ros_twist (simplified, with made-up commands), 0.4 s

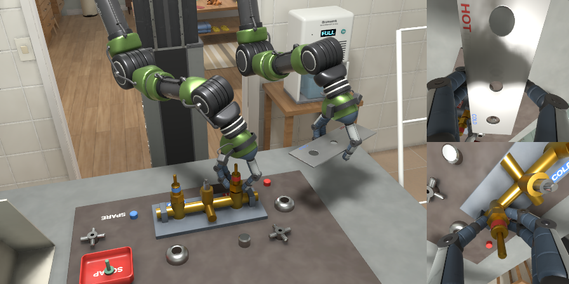R 576 74 94, -4 -5 -100, -64 -77 6, 25, tips 0 -23 145, 12 19 146, -12 18 145. L 577 330 153, -1 0 -100, 92 40 -1, 56, tips 0 38 145, 12 -35 146, -12 -35 146. Base. Camera 1346 -132 693, -84 17 -51, 22 98 -4

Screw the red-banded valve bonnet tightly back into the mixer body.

right_twist: {linear: {x: -0.001, y: 0.001, z: 0.000}, angular: {x: 0.00, y: 0.01, z: 0.08}}
right_gripper: {position: 0.033}
right_thumb: {thumb_x: 0.000, thumb_y: -0.032, thumb_z: 0.007}
right_index: {index_x: 0.000, index_y: 0.024, index_z: 0.003}
right_middle: {middle_x: 0.000, middle_y: 0.020, middle_z: 0.003}
left_twist: {linear: {x: 0.000, y: 0.000, z: 0.000}, angular: {x: 0.00, y: 0.00, z: 0.00}}
left_gripper: {position: 0.041}
left_thumb: {thumb_x: 0.000, thumb_y: 0.000, thumb_z: 0.000}
left_index: {index_x: 0.000, index_y: 0.000, index_z: 0.000}
left_middle: {middle_x: 0.000, middle_y: 0.000, middle_z: 0.000}
cmd_vel: {linear: {x: 0.000, y: 0.000}, angular: {z: 0.000}}
